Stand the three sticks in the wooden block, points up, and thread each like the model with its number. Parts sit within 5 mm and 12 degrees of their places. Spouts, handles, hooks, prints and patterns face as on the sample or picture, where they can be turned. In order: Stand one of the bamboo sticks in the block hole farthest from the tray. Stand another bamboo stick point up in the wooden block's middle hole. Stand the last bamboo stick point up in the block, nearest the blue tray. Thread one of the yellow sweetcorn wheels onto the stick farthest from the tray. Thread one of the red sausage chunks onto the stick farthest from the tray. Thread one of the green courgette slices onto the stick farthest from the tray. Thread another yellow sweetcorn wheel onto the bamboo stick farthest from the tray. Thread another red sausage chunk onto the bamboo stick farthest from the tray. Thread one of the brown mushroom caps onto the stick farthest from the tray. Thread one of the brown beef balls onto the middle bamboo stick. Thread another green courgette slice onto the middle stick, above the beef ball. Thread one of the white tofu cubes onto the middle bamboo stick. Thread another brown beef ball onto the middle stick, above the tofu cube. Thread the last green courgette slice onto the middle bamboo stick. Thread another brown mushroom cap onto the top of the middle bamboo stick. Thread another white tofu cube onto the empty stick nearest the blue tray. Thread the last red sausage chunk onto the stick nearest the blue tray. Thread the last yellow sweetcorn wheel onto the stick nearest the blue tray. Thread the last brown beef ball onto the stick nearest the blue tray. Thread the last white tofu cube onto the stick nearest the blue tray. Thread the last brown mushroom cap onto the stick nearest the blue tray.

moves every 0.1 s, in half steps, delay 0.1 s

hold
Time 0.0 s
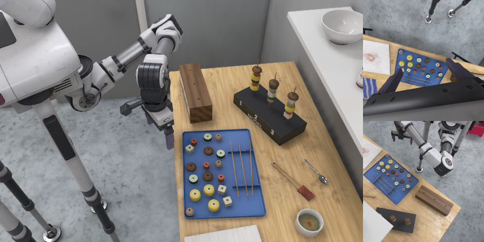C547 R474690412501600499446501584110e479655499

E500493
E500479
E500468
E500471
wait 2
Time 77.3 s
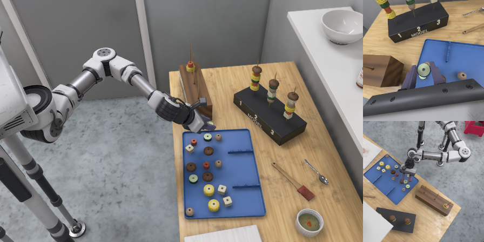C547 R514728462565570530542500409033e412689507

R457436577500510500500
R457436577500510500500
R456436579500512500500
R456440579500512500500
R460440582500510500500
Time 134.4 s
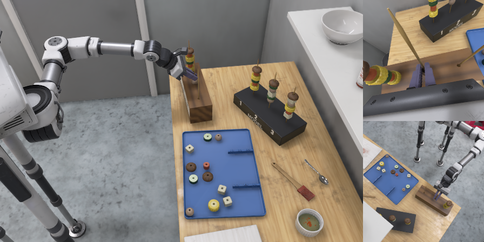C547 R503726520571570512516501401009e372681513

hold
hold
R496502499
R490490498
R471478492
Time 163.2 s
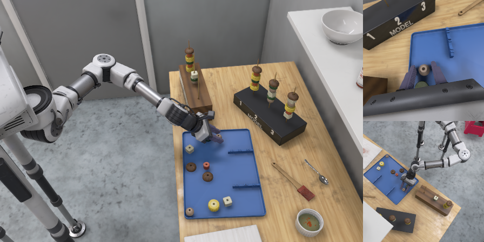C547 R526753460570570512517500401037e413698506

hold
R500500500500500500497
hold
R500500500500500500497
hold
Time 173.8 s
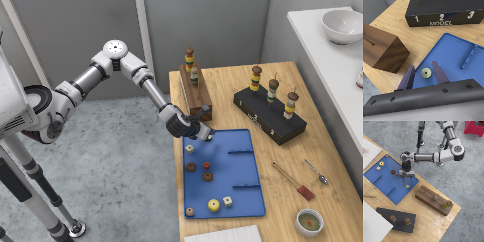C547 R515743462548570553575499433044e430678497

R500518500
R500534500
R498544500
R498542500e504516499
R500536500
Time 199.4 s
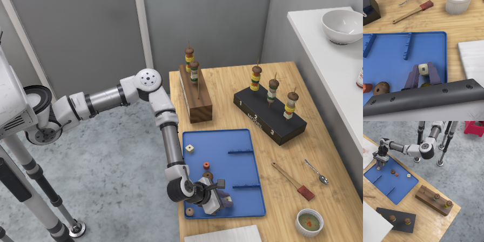C547 R529753389568570521530499405023e463680457

R496446511
R489430535e476448538
R481432557500502500500
R477436579500504500500
R473442588500504500500
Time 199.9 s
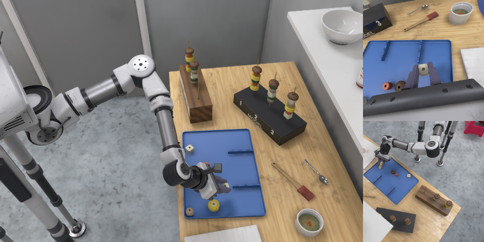C547 R525738400569570520529499404023e456669469

R472444590500504500500
R472446590e422450575
R472446590500504500500e417460572
R472444590e412490579
R472444590500504500500e406498576
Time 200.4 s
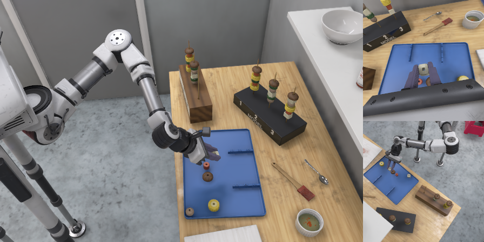C547 R518724423569570518525499403023e435660489

R472446590e402488565
R472444590502504500500
R473446588e401496550
R472446590500504500500e399518550
R472446590500504500500e398516542
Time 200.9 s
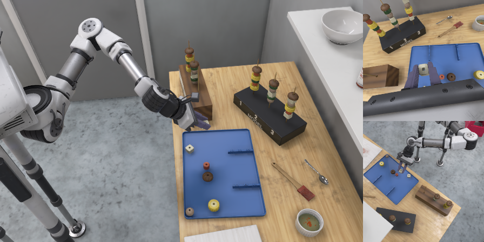C547 R510710446570570516522500403023e410659504

R472444590500504500500
R472444590500504500500
R472444590500504500500
R472444590
R475446589500504500500
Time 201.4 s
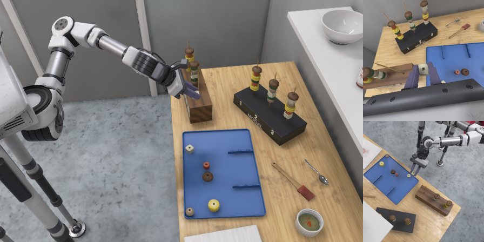C547 R503695469570570513519500402023e385659509

R476448585
R478456573500504500500
R483466556
R492482531
R498494512
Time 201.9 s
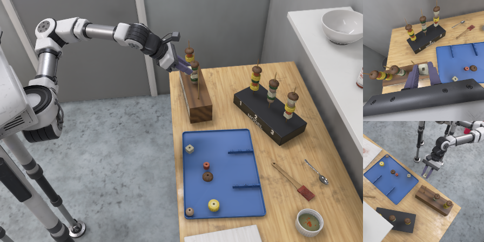C547 R498685486570570512516500401023e373660509

hold
R500500500
R502500502
R517502518
R534504535
R546506546
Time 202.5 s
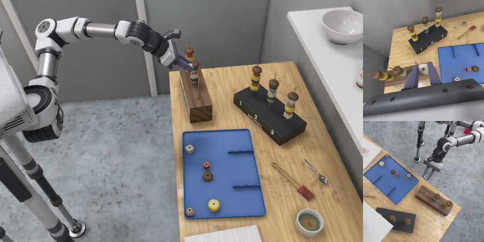C547 R501686489570570512516500401023e375661510

R544510545
R530520532
R513530515
R503534505
R500532500500500500510
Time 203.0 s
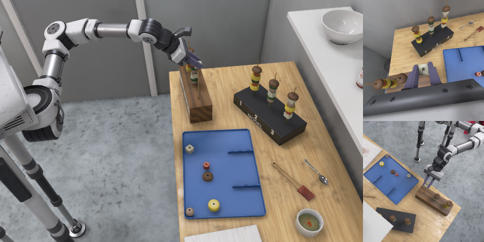C547 R507691496570570512516500401023e380665511

R500520500
R500508500
hold
R500500500
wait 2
R500492500498500510500
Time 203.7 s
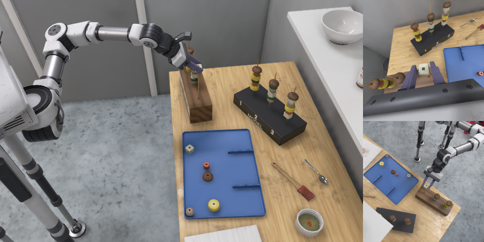C547 R508694496570570512516500401033e380666511

R498482500498500520500
R496472499496500532500
R494470499495500538476
R496474499492500539500
R498482500494500540500
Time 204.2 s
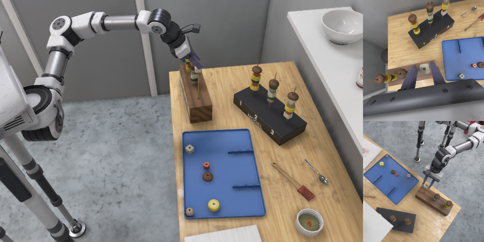C547 R507688496549587508516500401033e391656507

R500492498494500540500e574474477
R500498498494500540500e579498481
R500504500494498540500
R500506500494500540500
R502504500495500536500
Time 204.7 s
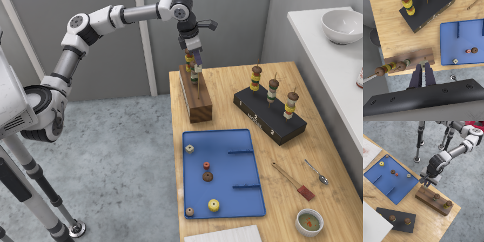C547 R507687496517599503516500401009e410653501

R500506500496500532500
R500518500498500520500
R500530500498500508500
R500540502500500502500
R500542502
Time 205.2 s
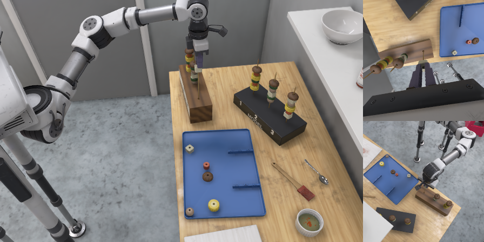C547 R507693496501600500516500401009e418654498

R502540500502500490500
R502536500504500480500
R500534502506498471500
R500536500505500464500
R500540502506500460500e423542538
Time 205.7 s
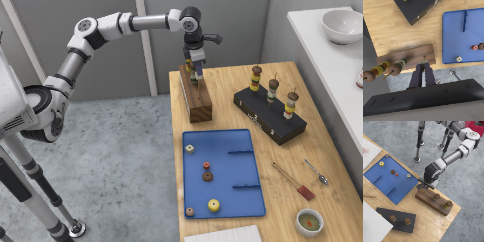C547 R507702496519598504517500401009e407659505

R500542502506500460500
R500542500506500460500
R498542500506500460500
R498542500506500458500
R498544502506500460500
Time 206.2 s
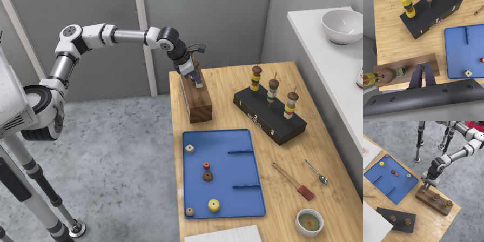C547 R506712496552585509517500401009e389671512

R500544502505500462500
R500546502504500468500
R502548500504500478500
R504552501502500490500
R506546501
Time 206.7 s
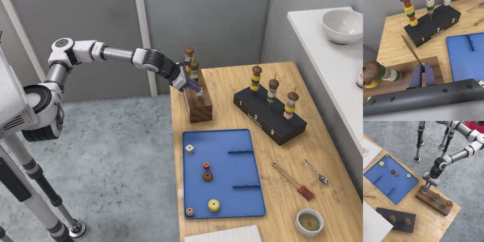C547 R506723496570570512517500401009e378685513

R504534503
R502518502
hold
hold
hold
R498496500
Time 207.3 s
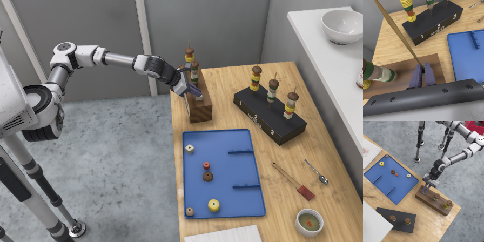C547 R507727497570570512517500401009e378688513

R492490498
R473478493
R459472482500496500525
R467486451500488500500
R489506420500482500500
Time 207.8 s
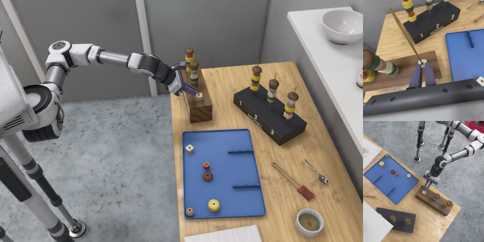C547 R500723492570570515520500402009e374686513

R509524402500476500500
R517530399500474500500
R520532398500474500500e618512488
R519532400500474500500e627512477
R519532400500474500500
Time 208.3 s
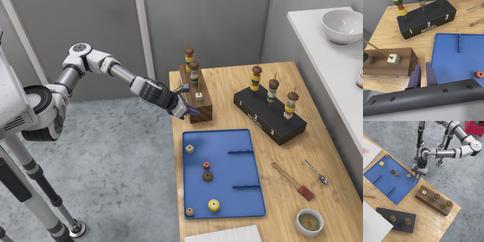C547 R504730467565570529541500409028e400690511

R519532400500474502500
R519534400500474502500
R519532400500474500500e631502432
R517530401500474500500e627470421
R516530405500476500500e619444413
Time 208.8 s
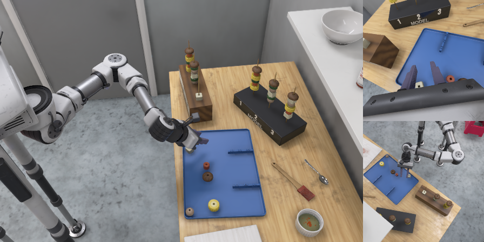C547 R509738441557570543561499421034e433691495

R515526419500480500500
R512520439500484500500
R506512467
R502502488500496500500
hold
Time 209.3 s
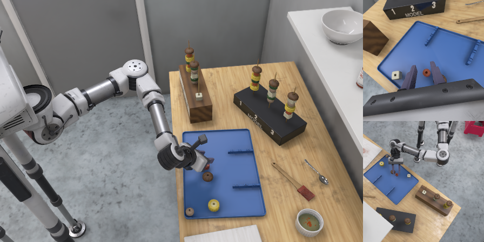C547 R512742428551570549570499428034e448689482

Re505434493
hold
hold
hold
R500518500
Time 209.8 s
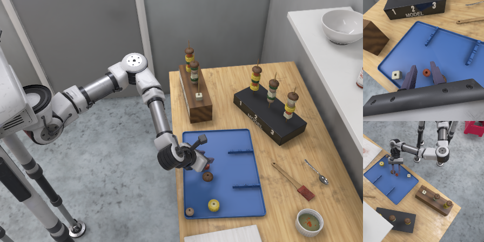C547 R512742428551570549570499428034e449681480

R500534498
R500546498
R500542498
R498534498
R500526498
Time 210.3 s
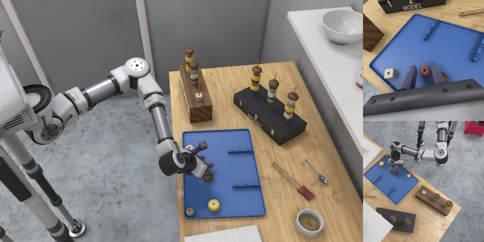C547 R512752427551570549570499428034e450686479

R500514500
hold
hold
R500500500500500500497
R500500500500500500496
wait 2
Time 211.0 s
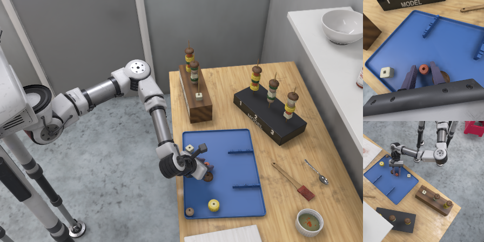C547 R512754427551570549570499428034e450687479

hold
R500500500500500500497
hold
R500500500500500500497
hold
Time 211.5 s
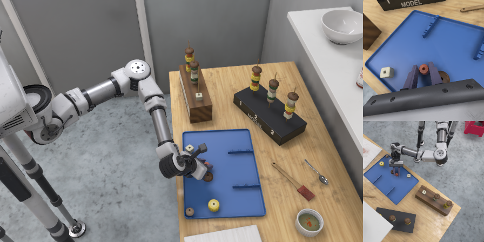C547 R512754427551570549570499428024e450687479

R500500500500500500497
hold
hold
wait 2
R500472502500502500500
R498442510500504500500
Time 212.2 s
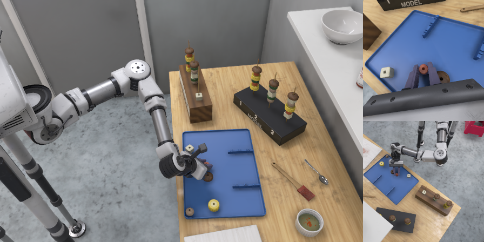C547 R512753427551570549570499428022e450686479

R494422529500508500500
R488420551500514500500
R485420568500520500500
R483420576500522500500
R483422578500522500500
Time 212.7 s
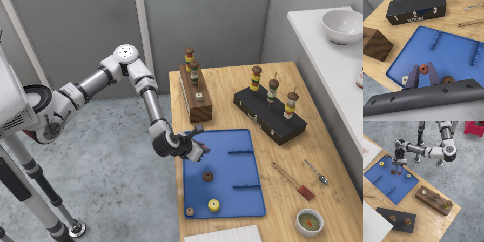C547 R509734438557570543561499421022e434673494

R483422576500522500500
R483422576500522500500
R483422578500522500500
R483422578500522500500
R481422576500524500500
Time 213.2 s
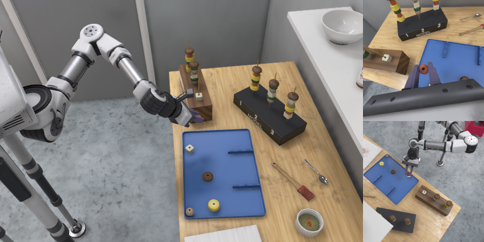C547 R505714458564570531544500410022e403663507

R483422576500524500500
R483422578500522500500
R483424576500522500500
R482426572500522500500
R486438562500518500500
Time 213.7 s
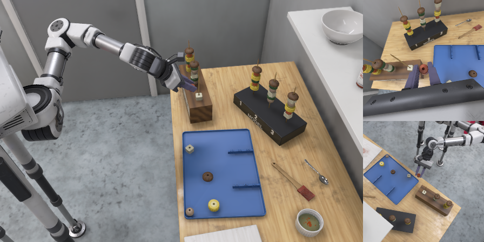C547 R500694478569570518525500403022e378661510

R489452549500514498500
R495474526
R498490510500504500500
hold
hold
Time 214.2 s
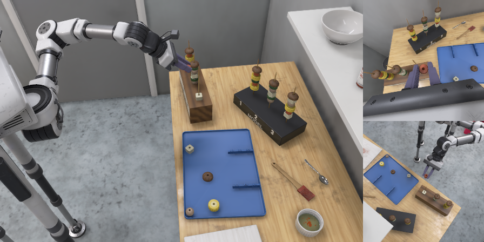C547 R498685486570570511516500401022e373663510

R520502522502498500497
R541504542
R551510553500500500500
R546514548
R528524532
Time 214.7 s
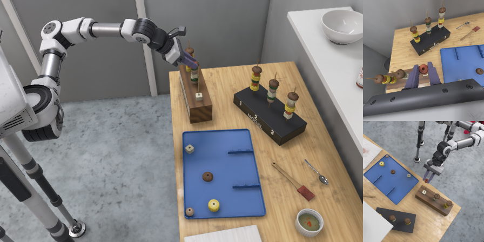C547 R505686494570570512517500401022e380665511

R514534513
R503540505
R500536500
R498526500
hold
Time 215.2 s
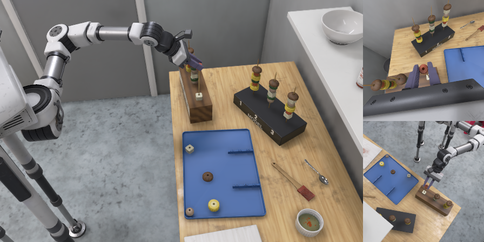C547 R508694497571570512516500401021e380669512

hold
hold
R500506500500500502511
hold
hold
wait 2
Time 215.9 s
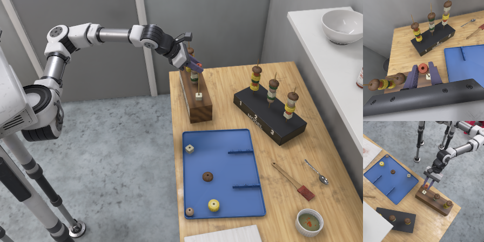C547 R508695497570570512516500401032e381669512

hold
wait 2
R498490502498500510500
R498480502496500522500
R496468499496500530500
R494464497495500536478
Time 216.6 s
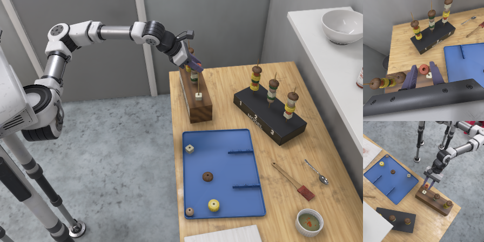C547 R508693497563577511517500401032e385663510

R494468497494500540500
R496476497492500539500
R498490500492500539500
R500498500494500540500
R500504500494500540500
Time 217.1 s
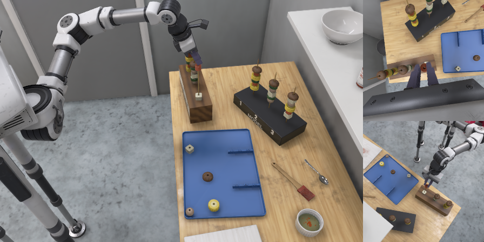C547 R506687497534594505516499401010e402653504

R500504500494500540500
R502504500495500536500
R502506500496500532500
R500518500498498520500
R500530500498500510500
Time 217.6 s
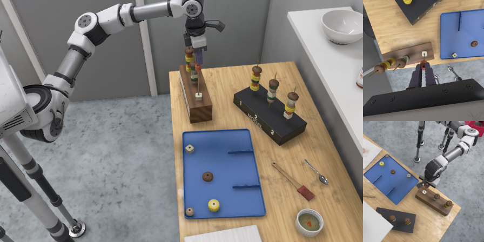C547 R507688496503600500516500401010e418651497

R500538500499500504500
R500540500
R500534500
hold
hold
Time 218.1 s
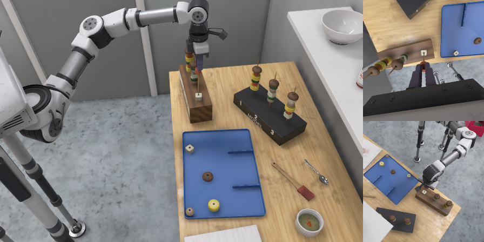C547 R507695496501600500517500401010e418654498

hold
R502518500502500490500
R502532500504500480500
R500542502505500473500
R500548502504500468500
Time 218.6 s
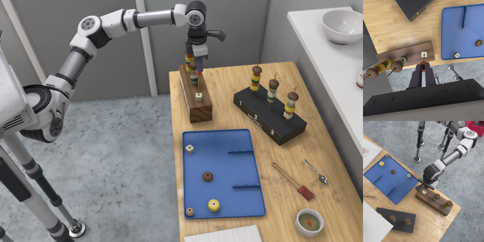C547 R507698496509600502517500401010e412656502

R500548502505500464500
R500548500505500462500
R500546500505500462500
R500546500505500462500
R500546500505500464500
